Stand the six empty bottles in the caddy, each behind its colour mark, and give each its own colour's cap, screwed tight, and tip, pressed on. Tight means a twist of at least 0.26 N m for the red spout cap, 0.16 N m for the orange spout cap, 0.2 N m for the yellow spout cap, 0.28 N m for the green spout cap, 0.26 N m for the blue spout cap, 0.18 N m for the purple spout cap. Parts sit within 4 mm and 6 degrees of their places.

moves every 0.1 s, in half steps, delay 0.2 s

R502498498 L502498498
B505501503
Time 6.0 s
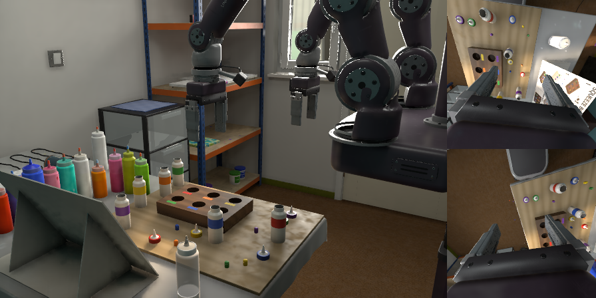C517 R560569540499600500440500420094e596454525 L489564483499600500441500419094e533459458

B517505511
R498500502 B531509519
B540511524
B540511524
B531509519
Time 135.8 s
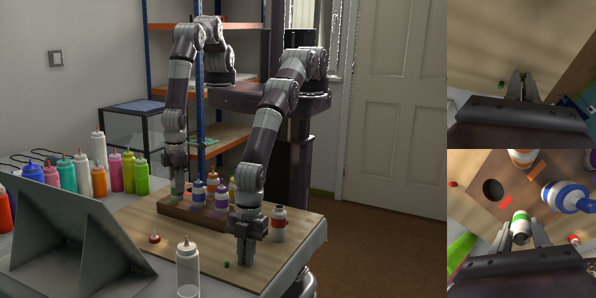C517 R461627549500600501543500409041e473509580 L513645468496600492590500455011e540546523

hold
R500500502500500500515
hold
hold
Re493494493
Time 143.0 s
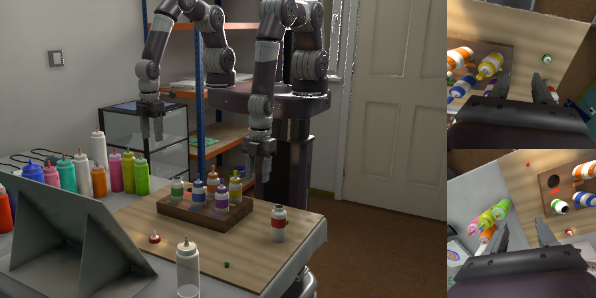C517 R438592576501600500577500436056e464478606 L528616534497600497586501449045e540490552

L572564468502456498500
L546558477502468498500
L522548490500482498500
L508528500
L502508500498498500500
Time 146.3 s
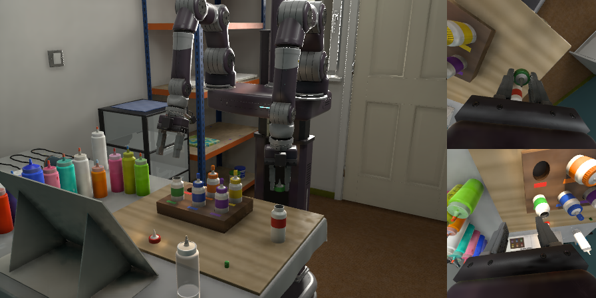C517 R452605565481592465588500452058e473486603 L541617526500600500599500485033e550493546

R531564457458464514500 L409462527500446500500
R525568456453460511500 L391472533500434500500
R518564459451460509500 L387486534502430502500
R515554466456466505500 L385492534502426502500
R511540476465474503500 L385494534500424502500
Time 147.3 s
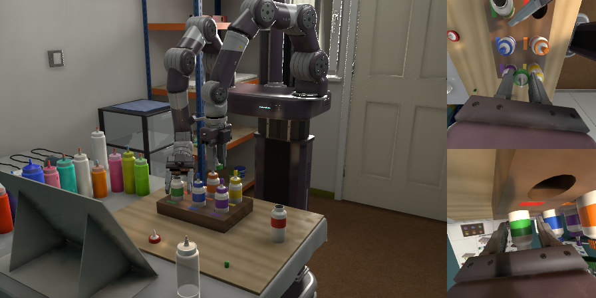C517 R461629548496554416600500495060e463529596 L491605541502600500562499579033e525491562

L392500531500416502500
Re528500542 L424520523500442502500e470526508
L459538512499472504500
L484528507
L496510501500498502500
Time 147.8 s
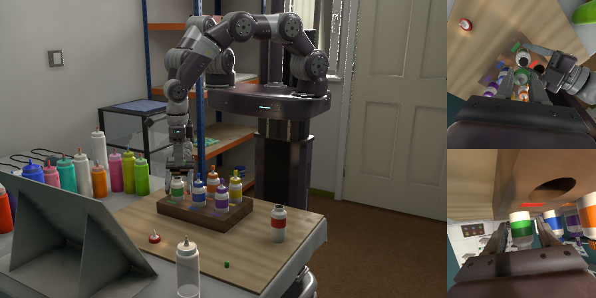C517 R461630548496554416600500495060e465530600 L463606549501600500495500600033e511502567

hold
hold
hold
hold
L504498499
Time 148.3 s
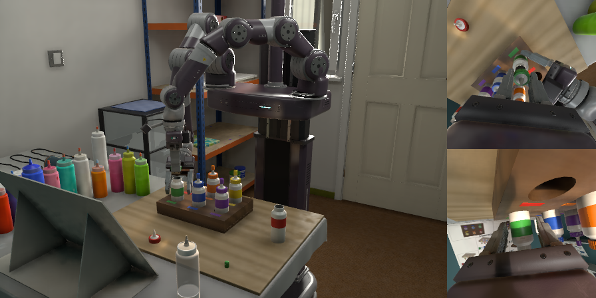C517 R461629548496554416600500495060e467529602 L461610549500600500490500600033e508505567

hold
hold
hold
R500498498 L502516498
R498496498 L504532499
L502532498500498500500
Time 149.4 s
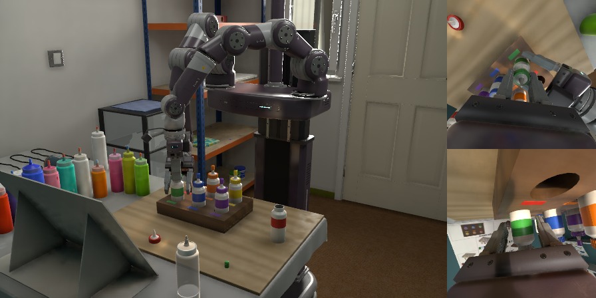C517 R460629548496554416600500495060e466529601 L461617549500600500490500599033e507511566

L504504501500614500500
L504504501500616500500
L504504501500618500500
L504504501500618500500
L504504501500618500500
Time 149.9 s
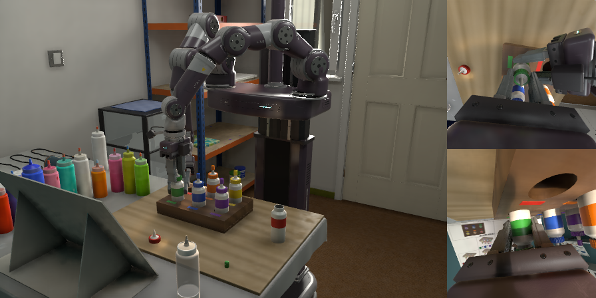C517 R461629548495554416600500494041e467529601 L461618549500600500564500577033e507511566

L504504501500618500500
L504504501500618500500
L504504499500618500500
L504504499500618500500
L502504500500618500500
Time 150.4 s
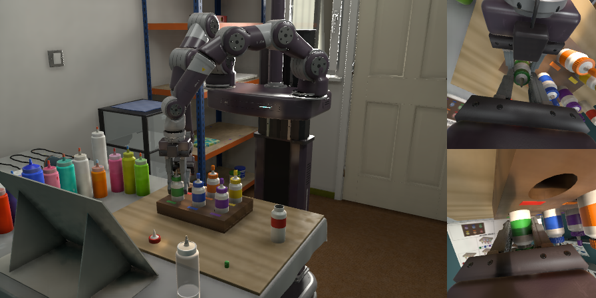C517 R461629548495554416600500494041e467529601 L461618549500600500597500477033e507511566

L502504500500618500500
L504504501500618500500
L504504501500618502500
L504504501500618500500
L504504501500618500500
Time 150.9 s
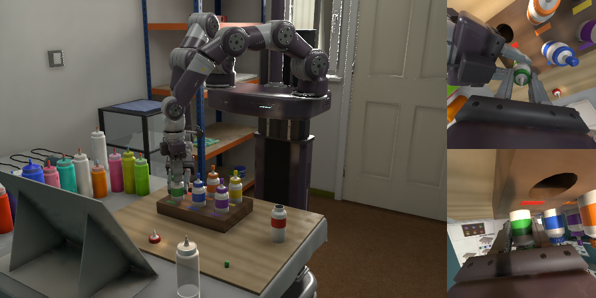C517 R461629548495554416600500494041e467529601 L461618549500600500523500403033e506512566

L504504501500618500500
L504504501500618500500
L504504501500618500500
L504504501500618500500
L504504501500618500500
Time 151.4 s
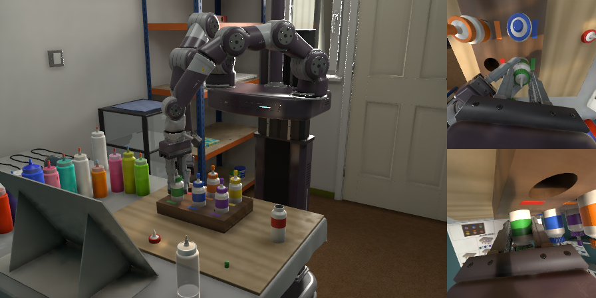C517 R461629548495554416600500494041e467529601 L461619549500600500423500436033e506511566

L504504501500618500500
L504504501500618500500
L504504501500618500500
L504504501500610500500
L504502501500568500500
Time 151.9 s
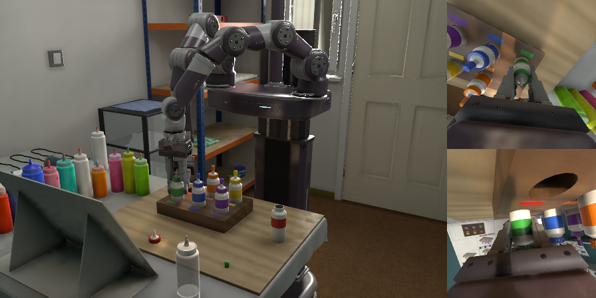C517 R461629548495554416600500494041e467529601 L461619549500600500409500540033e506512566

L504502501500526500500
hold
hold
L504502501500500500515
L504502501500500500510
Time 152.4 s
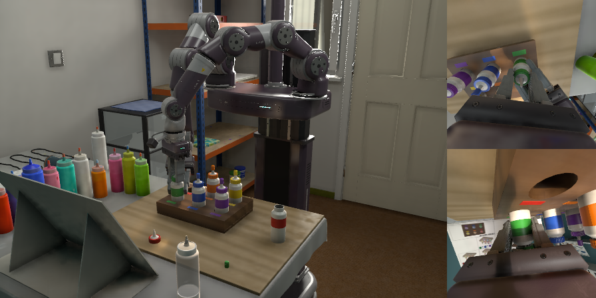C517 R461629548495554416600500494041e467529601 L461619549500600500442500581033e506511566

hold
hold
L502498500500492500500
L502498500500452500500
L502496500498408500500
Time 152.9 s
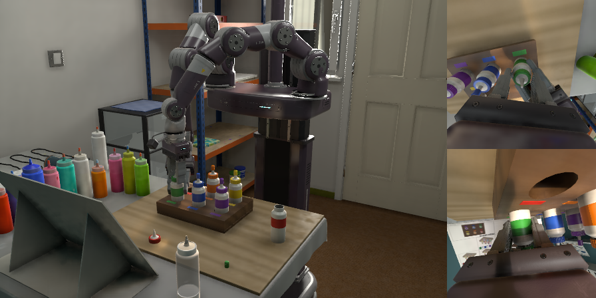C517 R460629548495554416600500494041e467529601 L461619549500600500441500581043e506512566

L502496500498388500500
L502498500500386500500
L502498500500386500500
L502498500498386500500
L502498502498384500500
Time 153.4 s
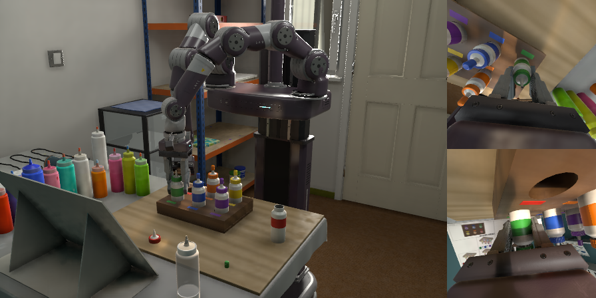C517 R461629548495554416600500494041e467529601 L461619549500600500401500515043e506512566

L502498502500384500500
L504498501500386500500
L504498501500386500500
L502498500500386500500
L502498500498384500500
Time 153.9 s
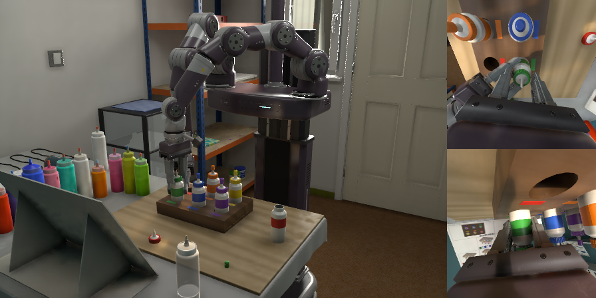C517 R460629548495554416600500494041e467529601 L461619549500600500441500419043e506511566

L502500500498384500500
L502500500500386500500
L502498500500386500500
L502498500500384500500
L502498500500386500500
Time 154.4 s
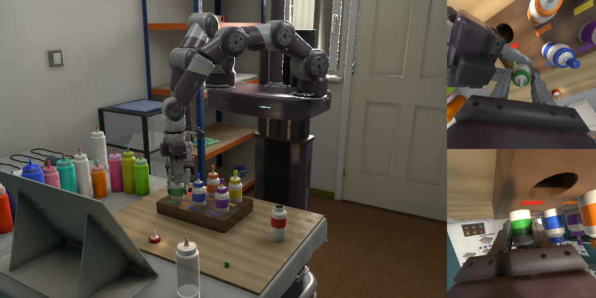C517 R460629548495554416600500494041e467529601 L461619549500600500544500410043e506512566

L502498500500386500500
L502498502498386500500
L504498503498394500479
L504500501500434500500
hold
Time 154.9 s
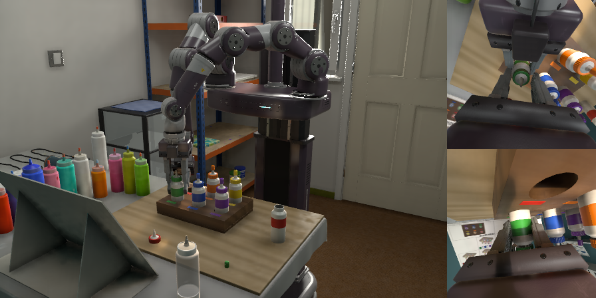C517 R461629548495554416600500494041e467529601 L461619549500600500600500498043e506512566

L502498500500496502500
hold
hold
L502498500500510500500
L502498500500550500500
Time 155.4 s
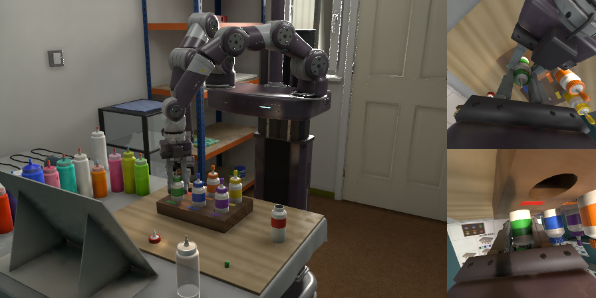C517 R461629548495554416600500494041e467529601 L461619549500600500596500528033e506511566

L502498500500592500500
L504498501500610500500
L504498501500614500500
L504498501500614500500
L504498501500616500500
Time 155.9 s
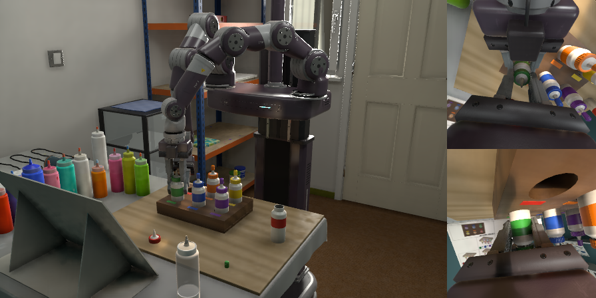C517 R461629548495554416600500494041e467529601 L461619549500600500596500471032e506512566

L504498501500616500500
L504498501500614500500
L504498501500614500500
L504498501500616500500
L504500501500616500500
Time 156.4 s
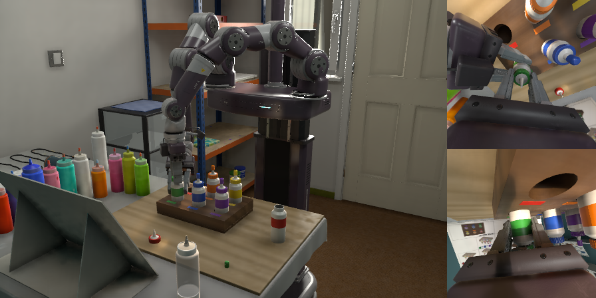C517 R461629548495554416600500495041e467529601 L461619549499600500518500402032e506511566

L504500501500614500500
L504500501500614500500
L504500499500616500500
L504500499500616500500
L504500499500614500500
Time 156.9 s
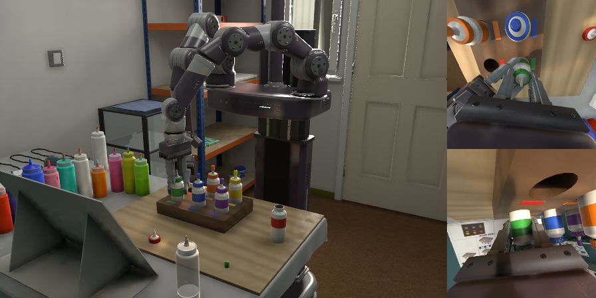C517 R461629548495554416600500494041e467529601 L461619549500600500421500438032e506512566

L504500499500614500500
L504500499500616500500
L502500500500618500500
R502498502500496500500 L502500500500612500500
L504500501500570500500
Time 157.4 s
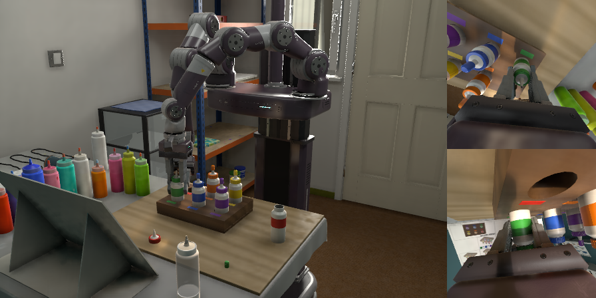C517 R461629548494554416600500493042e467529601 L461620549500600500408500539033e506512566

L504500501500530500500
hold
hold
R502498500500496500520 L506500501500504500514
L504500501500504500512
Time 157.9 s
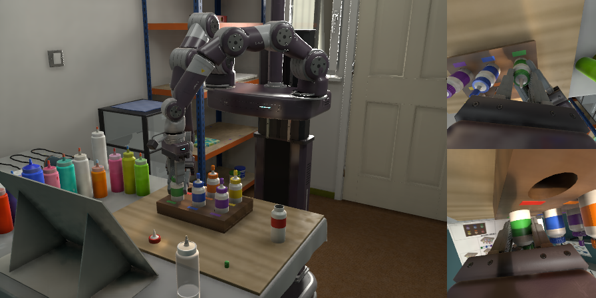C517 R460629548494554416600500493040e467529601 L461620549500600500440500580033e506512566

hold
L502498500
hold
hold
hold
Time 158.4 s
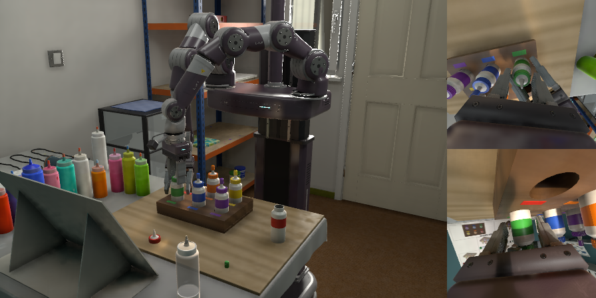C517 R460629548495555416600500494060e467529601 L461620549500600500441500581045e506512566

R505478527500502500500e489480504 L507464497500478500500e500502498
R504452550502504500500 L518430491500454500500
R503418546508510500500 L551420478498430500500
R509398526515512499500 L587432462498410500500
R536406491518502500500 L608448448500400500500
R568428459521490498500 L617460444500396498500
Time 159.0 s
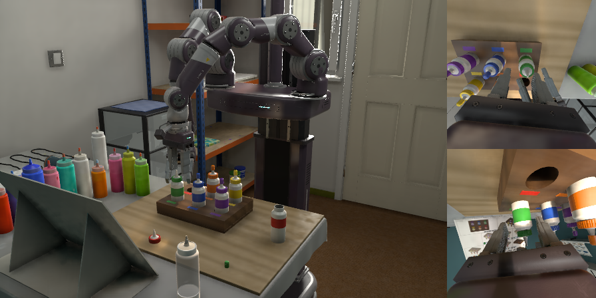C517 R460619555492557418600500490060e466518604 L466609546500600500419500559045e512502566

R590458439523484498500 L617466444500392498500
R603478433523480498500 L617466444500390498500
R608486432523480498500 L617468448501390496500
R608486432522482500504e536486485 L618468452501390496500e562456474
R608486432522486500500 L615468454499390496500
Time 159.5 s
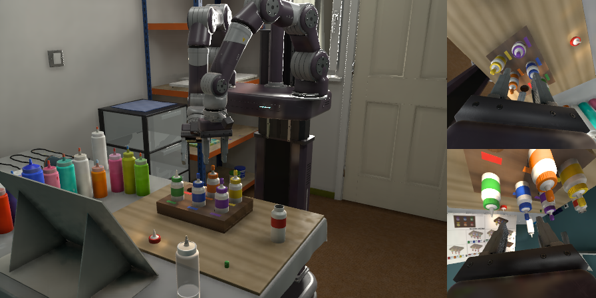C517 R479603545499572431600500498060e484495602 L496597531498600500406499466045e531486558

R607486434522488502497 L615468456499390496500
R602488439520488502500 L608472461498398498500
R593488441518488502500 L599474465500404498500
R591488441518486502500 L596474468501404496500
R595490442520484504500 L598472469501402496500
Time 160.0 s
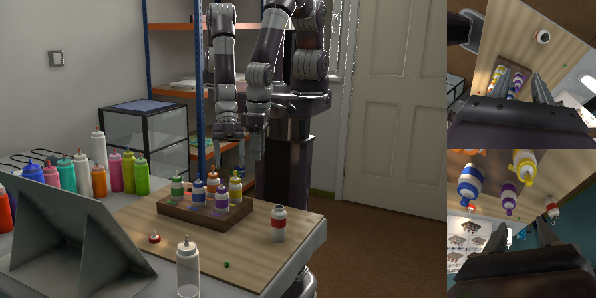C517 R506600526506585447599500511061e500494595 L526589518499600500480500402045e549476553

R597502442520484504500 L602472468499398496500
R586518440520486504500 L609472467499392496500
R568538444520488502500 L613470468500390498500
R547556450520492502500 L613470466500390498500
R528562461518496504500 L598486471501400496500
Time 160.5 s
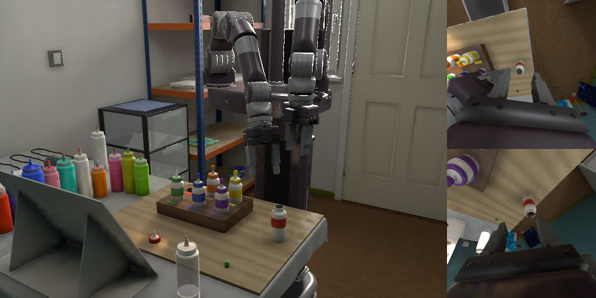C517 R530601509507594465597501524061e513503581 L554583509499600500568501426045e564472552

R515558475515500505500e516594460 L563516482501420496500e521508488
R507542485510500502500 L532528492499444496500
R501520496 L513516498500474498500
R500504500
hold
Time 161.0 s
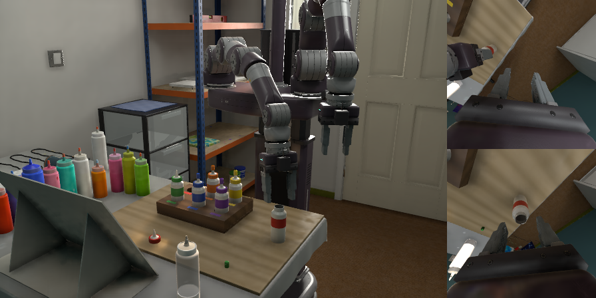C517 R538615499505598482596500527061e518529570 L575583501500600500600500498045e574474548

hold
hold
hold
L497500504
hold
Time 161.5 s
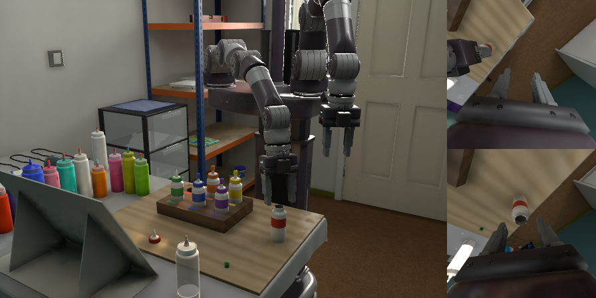C517 R538616499506598482596500527061e518530570 L575583501500600500600500501045e574474548

hold
hold
R499524506
R497552505500500500493
R497560505
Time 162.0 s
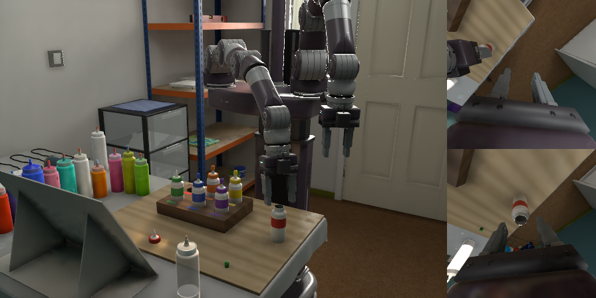C517 R538616499506598481596500527061e518530570 L575584502500600500600500501045e574474548

R499552504500500500489
R500530502
R499512504
hold
hold
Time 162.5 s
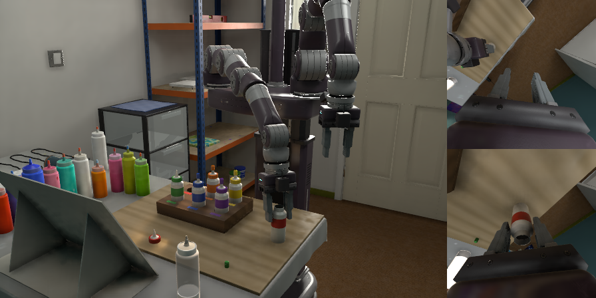C517 R538629499505598483596500527049e518543570 L575584501500600500600500501045e574474548

hold
R500498502500500500481
hold
hold
hold
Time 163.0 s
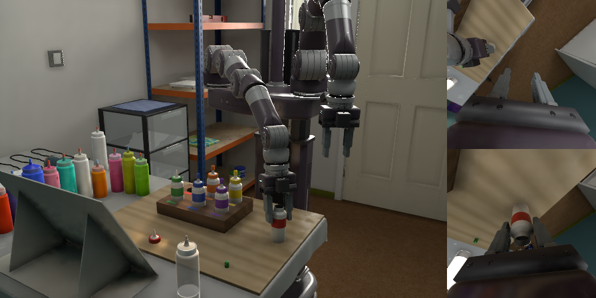C517 R538630499505598482596500527040e518544570 L575584501500600500600500501045e574474548

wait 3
R499496504
R499496506
hold
hold
R497496504
hold
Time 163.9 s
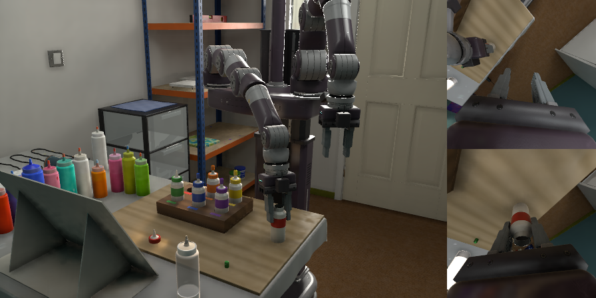C517 R538630499505598482596500527040e518543570 L575584501500600500600500501045e574474548

R499492506
R497470516
R492444529 L495494503498500500500
R487416542 L477482503496506499500
R483398554 L454474503494514499504
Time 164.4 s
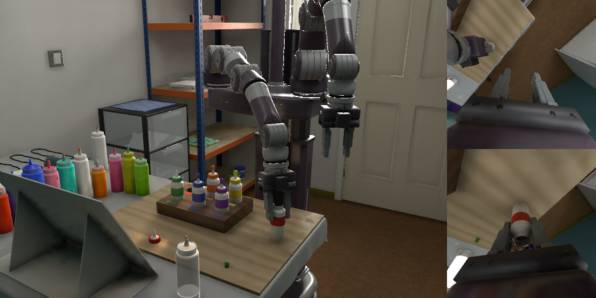C517 R537627500506598482596500527040e518538570 L575584501500600501600500501045e574474548

R476392560502502500500 L420496500494524501500
R466396567502504500500 L394528499491534502500
R451412572504506501500 L382546499491536502500
R436428575504508501500 L378548498491536502500
R423448578502514500500 L378548498491534504500
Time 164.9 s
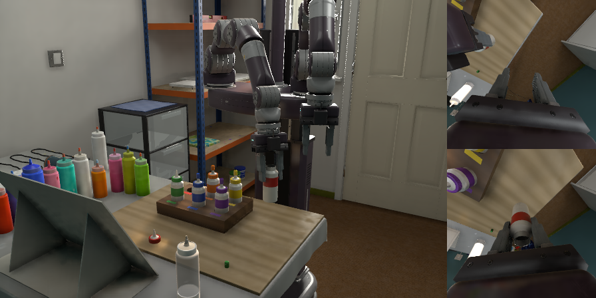C517 R532602514506598480597500526040e515502578 L559584501500600495599500484049e566474549

R412464582502518502500 L380546498491534506500
R406476583504520503500 L380546500491532506500
R404484583504522501500 L378546500490530508500
R404488583502524500500 L376548499492528509500
R402488580502526502500 L378548500492526509504
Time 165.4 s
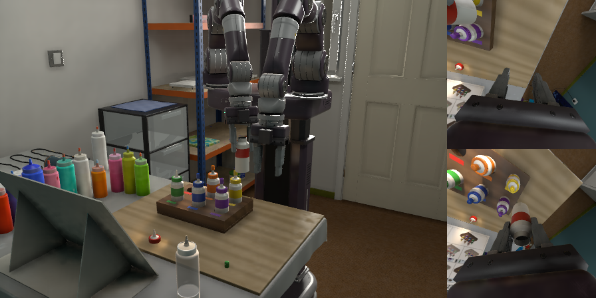C517 R511589535503598480599500513040e503481592 L526597500495599489589499454049e548485544

R402492580502530502500 L380548500492524509500
R404500581502532500500 L378546498492524509500
R414520572502530500500 L378546500492522509500
R428542563504526503500 L378548500492520509500
R448560545502520502500 L378548498492518509500
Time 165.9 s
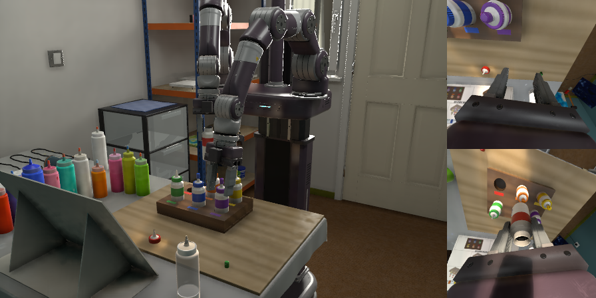C517 R485587556499598480599499487040e491473605 L492610500487598485575500434053e530501542

R466572528502514502500 L380548496492516509500
R482580517 L382550497492516511500
R494580509e478562447 L390552498494514511500
R499568506498502500500e480554447 L424554501494510509500
R501552504 L463552501494506507500
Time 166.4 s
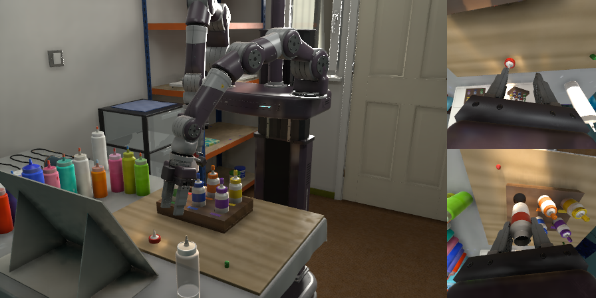C517 R472604567495598482596500471040e482482599 L459624499478596481563499423053e514525544

R504528503 L488530500
hold
L502498500
hold
R500500500
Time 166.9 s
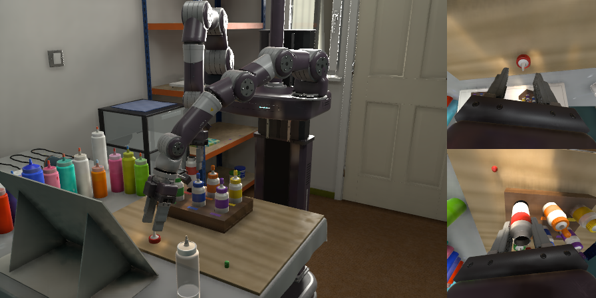C517 R472616567495598482596499471040e479492591 L448634499473594480559500420053e511542546

hold
hold
L504498501
hold
hold
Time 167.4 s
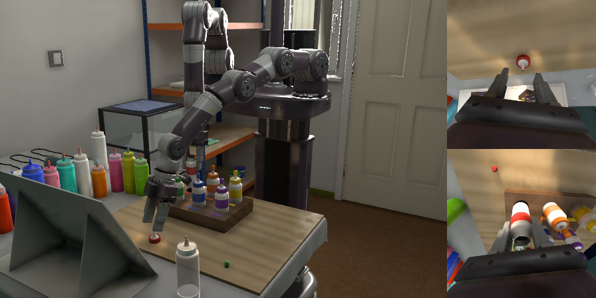C517 R472616567495598482596499471040e479492591 L448634499473594480559500420053e511543546

L502498500
hold
R502502500 L502510502500500502503
R502512498 L504528503
R502518498 L504540503500500500490
R502520498 L502542500
